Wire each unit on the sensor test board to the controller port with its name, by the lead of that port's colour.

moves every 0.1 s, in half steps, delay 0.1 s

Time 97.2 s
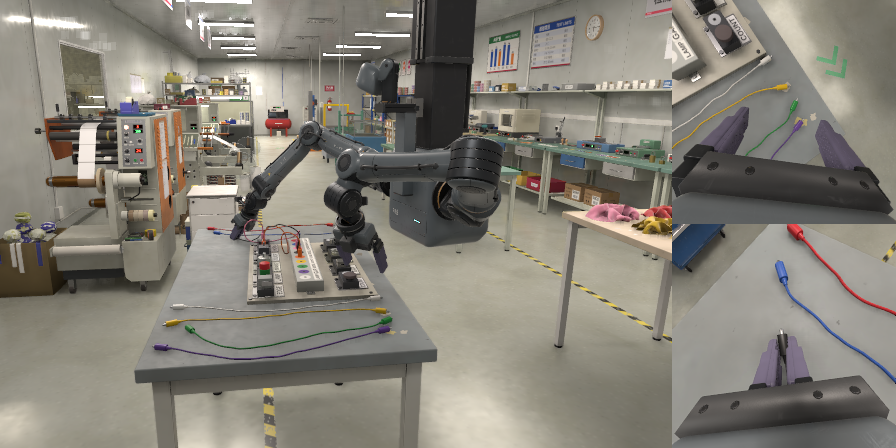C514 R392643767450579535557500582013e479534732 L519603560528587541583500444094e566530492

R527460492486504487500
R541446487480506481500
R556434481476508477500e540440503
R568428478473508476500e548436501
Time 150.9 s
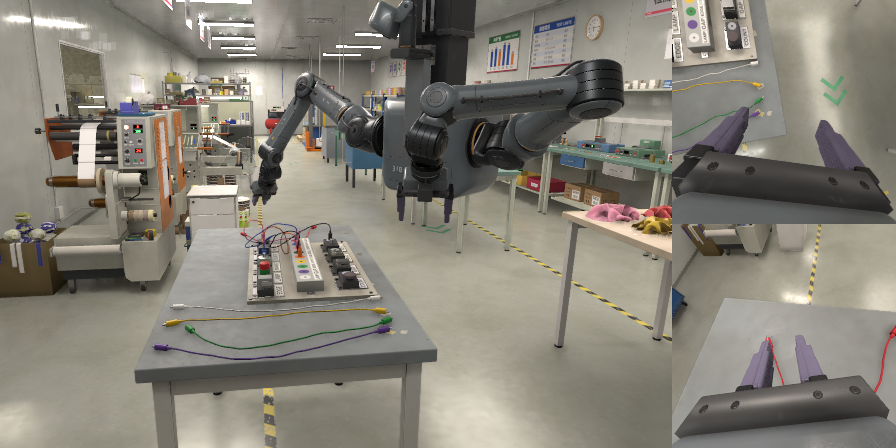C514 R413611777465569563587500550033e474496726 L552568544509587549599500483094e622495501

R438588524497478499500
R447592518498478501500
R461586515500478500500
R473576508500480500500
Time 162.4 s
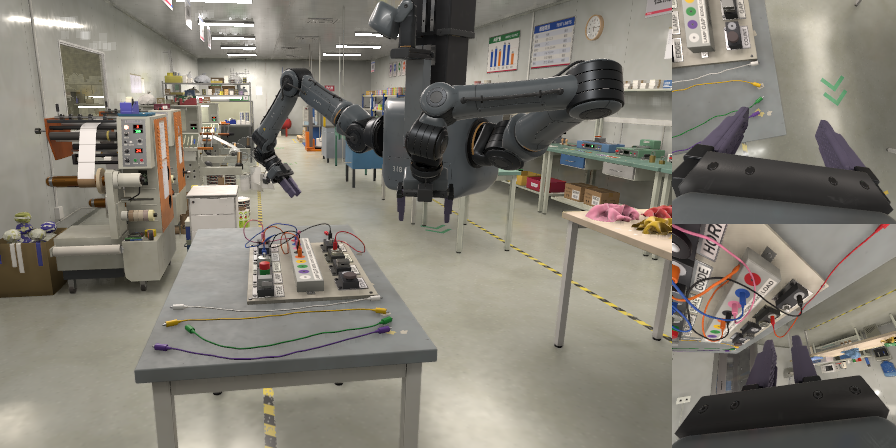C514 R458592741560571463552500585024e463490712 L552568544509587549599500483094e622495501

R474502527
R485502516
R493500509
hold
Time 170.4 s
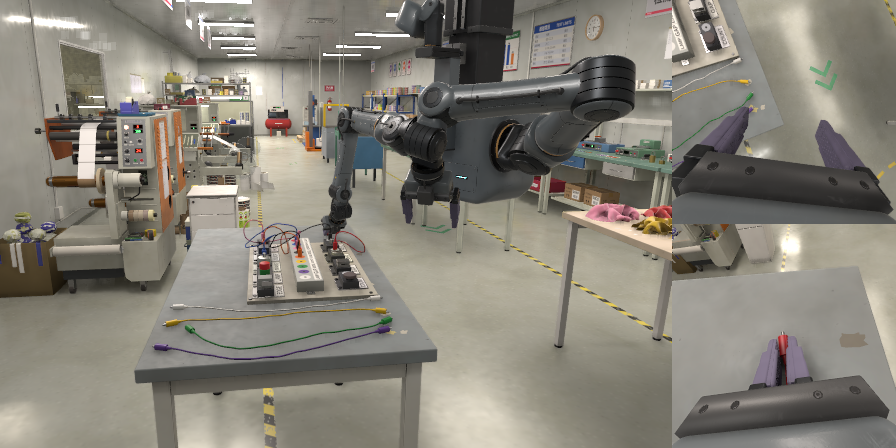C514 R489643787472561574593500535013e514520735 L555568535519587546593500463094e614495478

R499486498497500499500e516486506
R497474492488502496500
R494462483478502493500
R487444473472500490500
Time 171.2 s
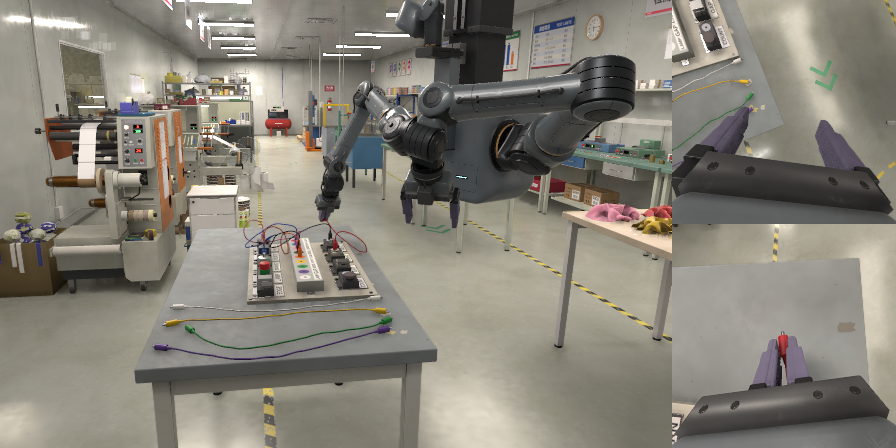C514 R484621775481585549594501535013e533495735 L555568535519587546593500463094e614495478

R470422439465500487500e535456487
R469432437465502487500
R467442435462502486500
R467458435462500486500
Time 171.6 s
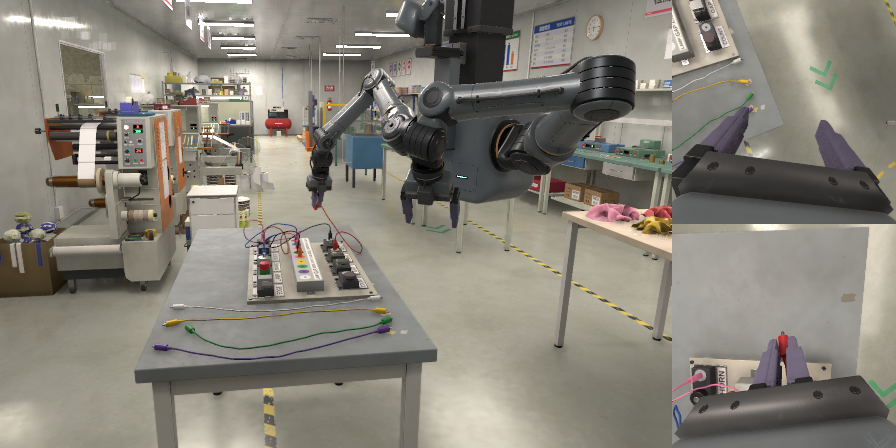C514 R477606761490597524594501534013e538487733 L555568535519587546593500463094e614495478

R469472437464500488500
R470488436465502487500
R470496436465502487500
R467500435464500488500
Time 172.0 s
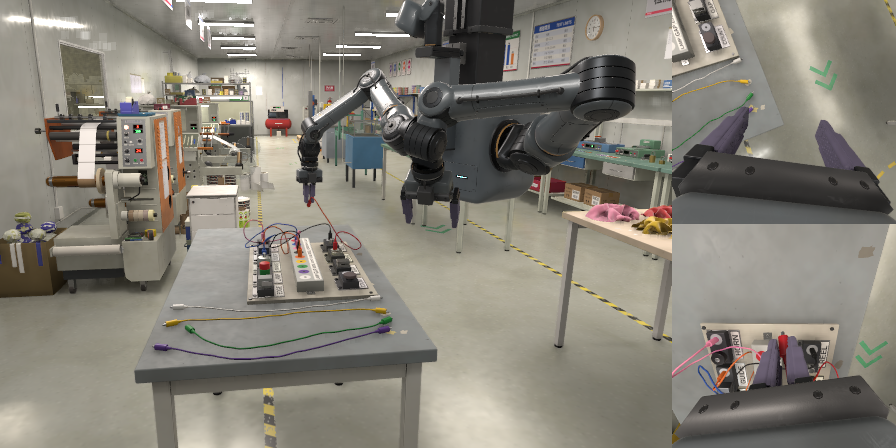C514 R470602747500600497594501533013e532490733 L555568535519587546593500463094e614495478

R469500437464500488500
R471498438465500487500
R472498439465500487500
R475502447464500488500
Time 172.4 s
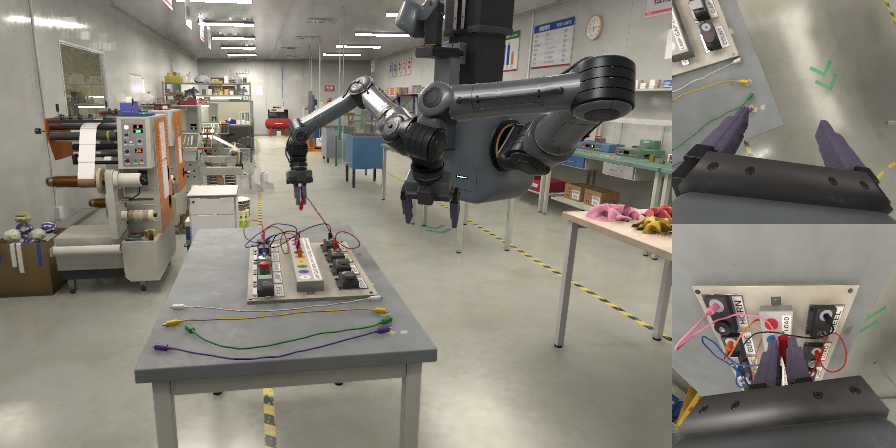C514 R464601733509595470594501533013e522497733 L555568535519587546593500463094e614495478

R482508457464502488500
R487522465466502489500
R491540475469500489500
R495558484478500493500
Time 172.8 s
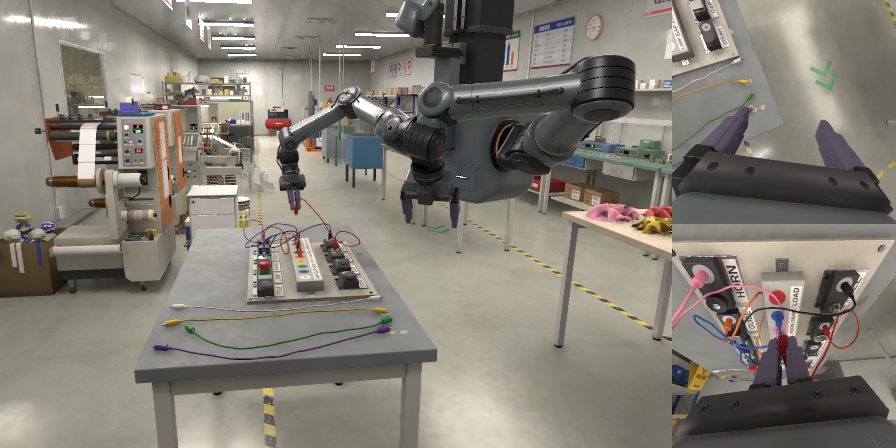C514 R460606725517583447595501532013e511508731 L555568535519587546593500463094e614495478

R498570494490500495500
R502570499
R500564500
R498544501
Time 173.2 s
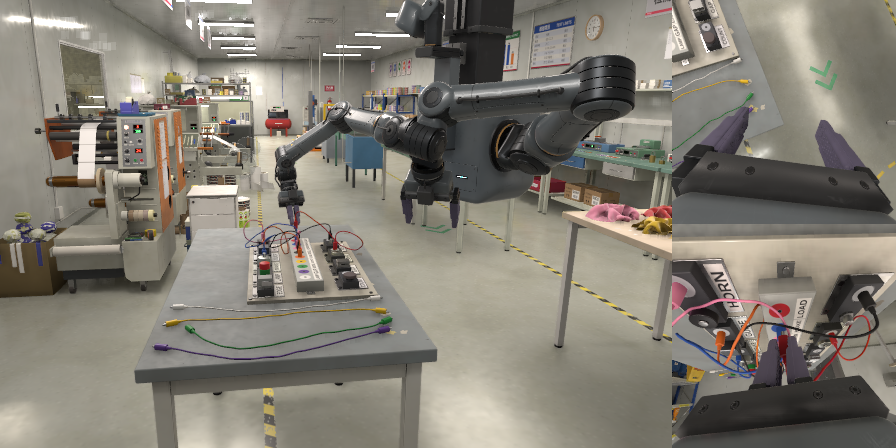C514 R461621724519580443595500532013e506520730 L555568535519587546593500463094e614495478

R498526501
R498512501
hold
hold
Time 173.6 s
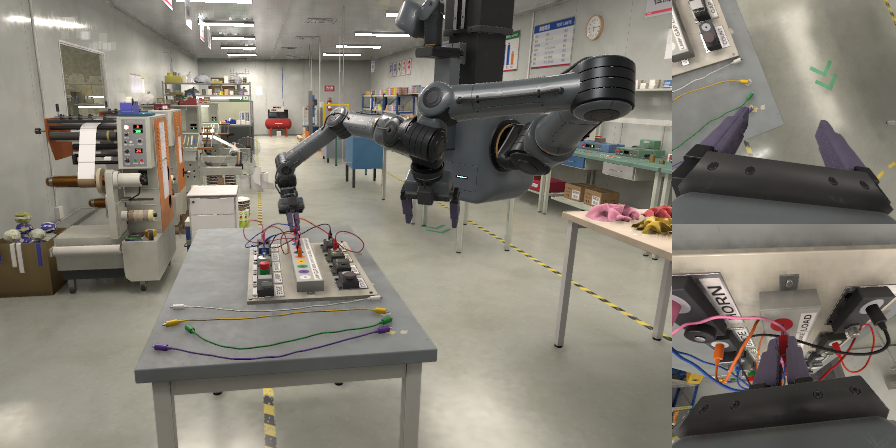C514 R460625724519580443595500532013e505522730 L555568535519587546593500463094e614495478

hold
R502498503498500501500
R506498506
R506500506
R504502507
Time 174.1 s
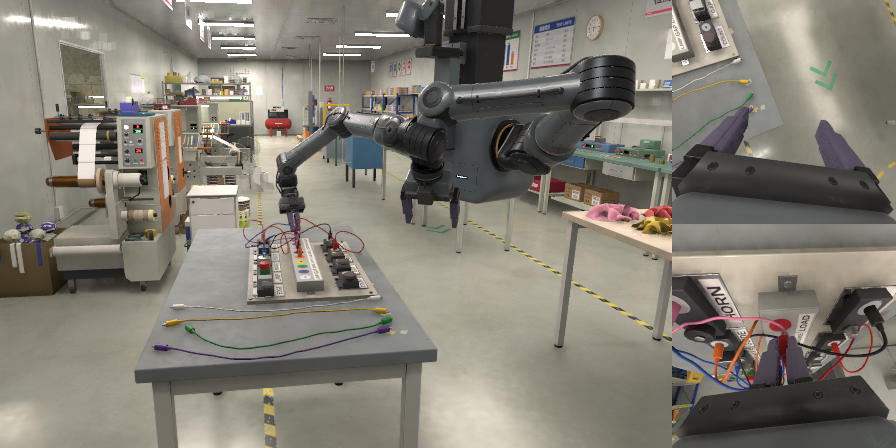C514 R461625725519580442595501532013e506522731 L555568535519587546593500463094e614495478

R502506503
R500510500
R500510500
R500508500
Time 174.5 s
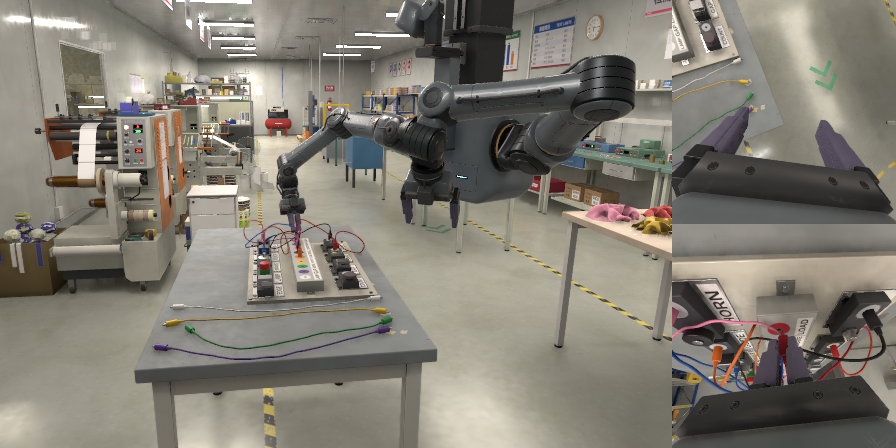C514 R461626725519580442595501532013e505523730 L555568535519587546593500463094e614495478

R496506498
R493502493
R487500487
R481500481
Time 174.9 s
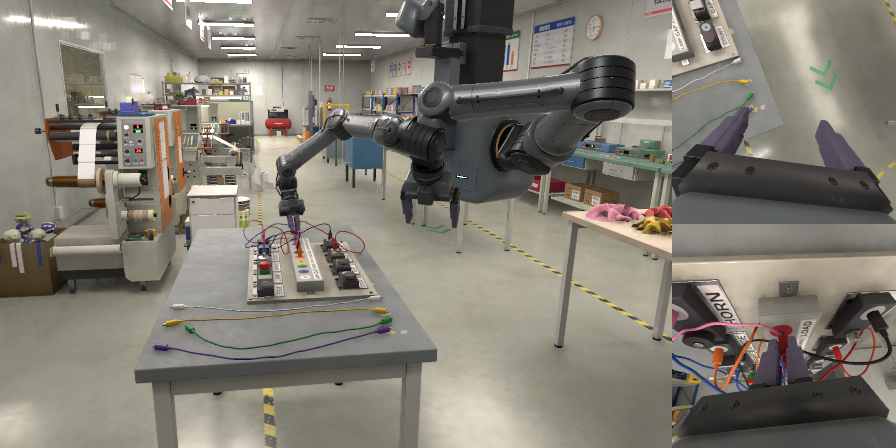C514 R460627724519580443595501532013e504524730 L555568535519587546593500463094e614495478

R480500480
R481500481
R486500485
R492500491e494520494
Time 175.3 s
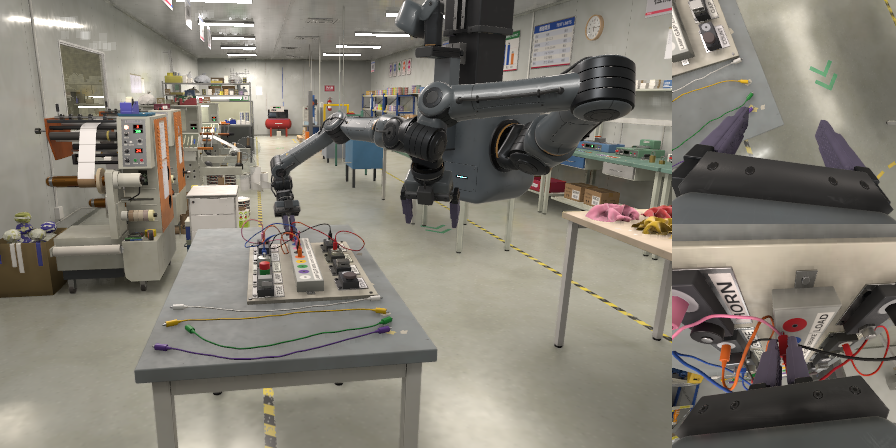C514 R456627720519580443595501532013e502528728 L555568535519587546593500463094e614495478

R500498500e499512498
R509500506e507496503
R515500516e510482508
R521500522e513476508
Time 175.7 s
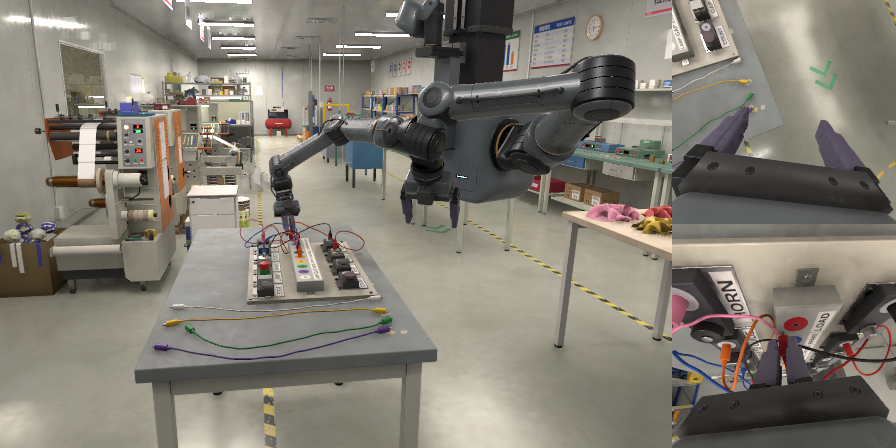C514 R457627721519580442595501532013e503528729 L555568535519587546593500463094e614495478

R519498519
R512498511
R506494506
R501492502
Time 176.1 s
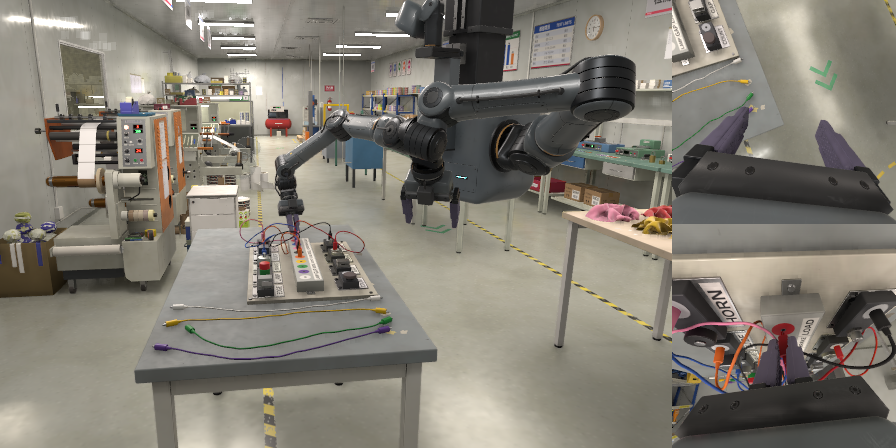C514 R460626724519580442595501532013e505524730 L555568535519587546593500463094e614495478

R500490500
R500490500
R500494500
hold
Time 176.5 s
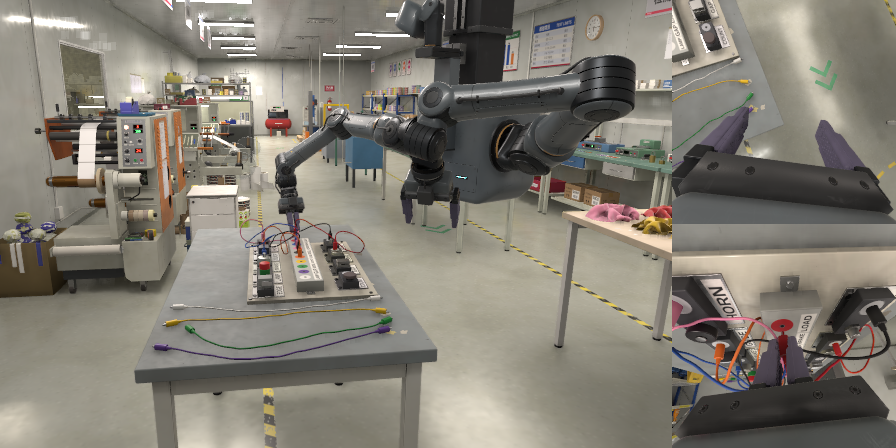C514 R460625724519580443595501532013e505523730 L555568535519587546593500463094e614495478

hold
R499506498499500498500
R500512500496500498500
R502514499496500498500
R502514499499500498500
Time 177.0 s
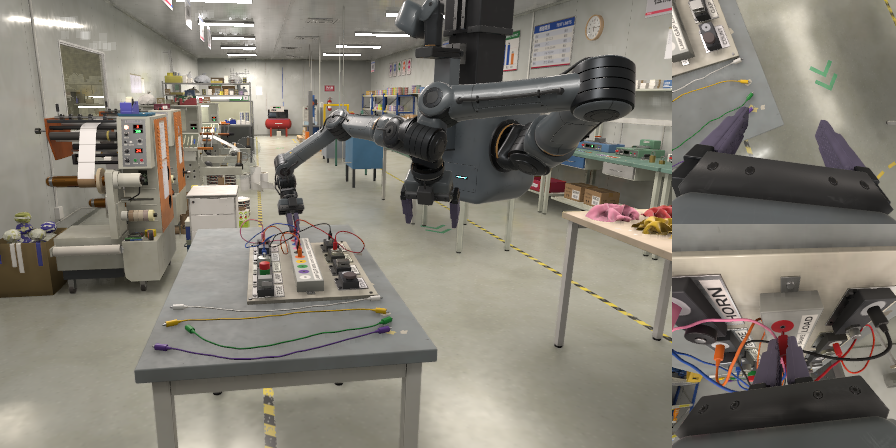C514 R460626724520578441595500532013e503526729 L555568535519587546593500463094e614495478

R501512502
R501510502
R502510499502500499500
R504512495
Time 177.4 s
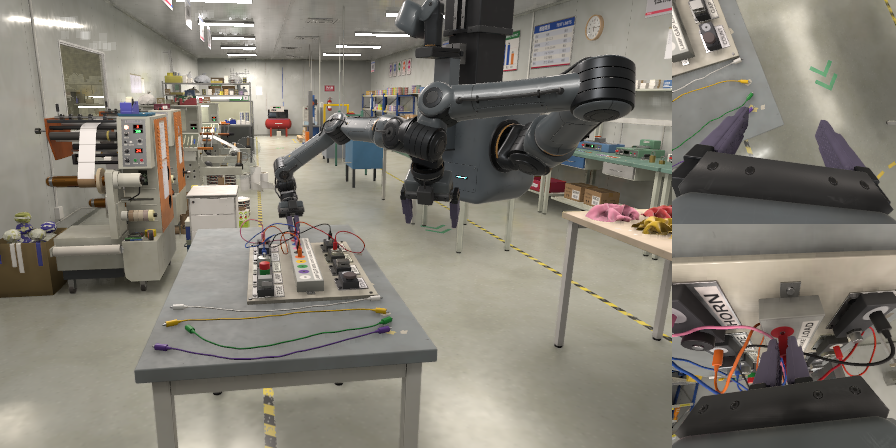C514 R460628724520578441595500532013e503528729 L555568535519587546593500463094e614495478

R506514494
R508518495
R508520497499500498500e498502497
R509518499498500497500e492500495
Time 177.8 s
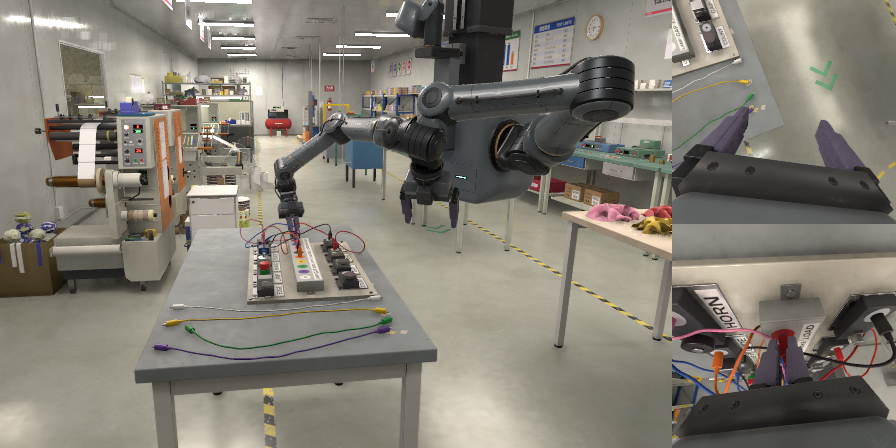C514 R460630724520578441595500532013e503527729 L555568535519587546593500463094e614495478

R511516498497498495500e488496493
R512516497500498500500e503494501
R511518495505498504500e513496508
R513522494508500505500e518498512
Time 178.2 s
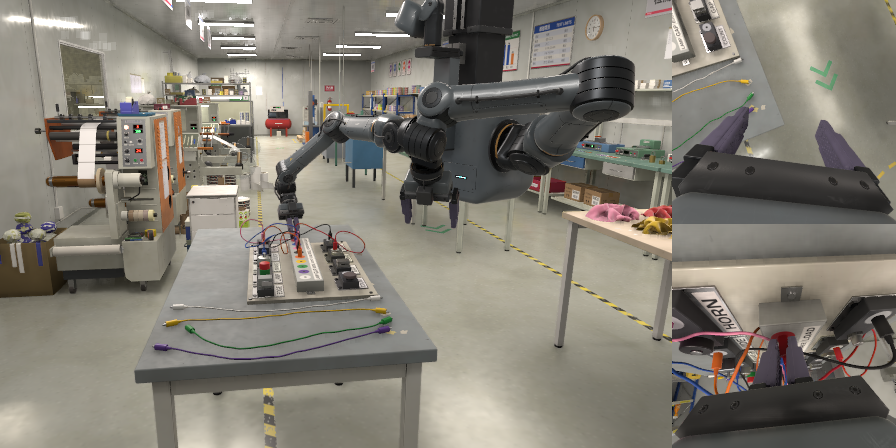C514 R460630724520577439595501532013e503525729 L555568535519587546593500463094e614495478

R513526494510500501500
R515530493514500496500
R515532493511498495500
R515532493504498495500
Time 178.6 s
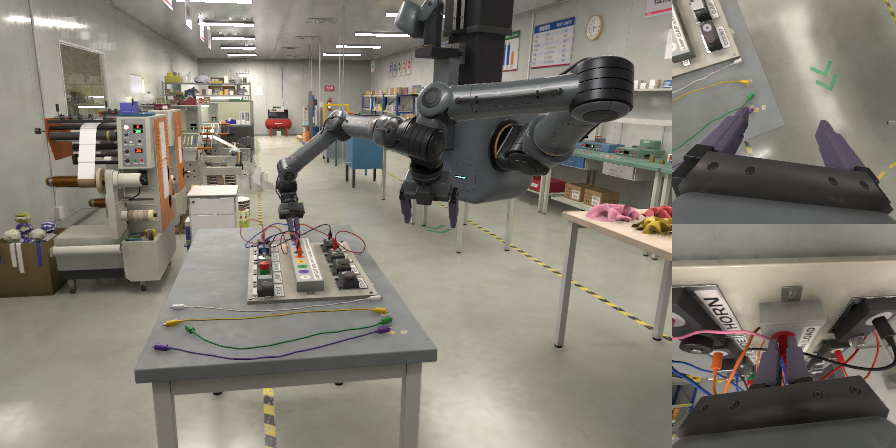C514 R460630724519580443595500532013e504525730 L554568535519587546593500463094e614495478

R509518496501500497500
R503502498503502501500
R499496498
hold
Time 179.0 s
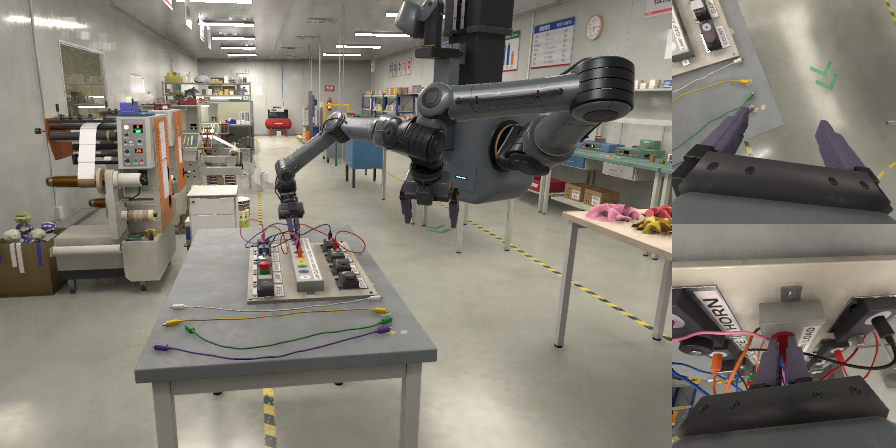C514 R460630724519580443595500532013e504525729 L555568535519587546593500463094e614495478

R500496500
hold
R500496500500500500511
R500498500
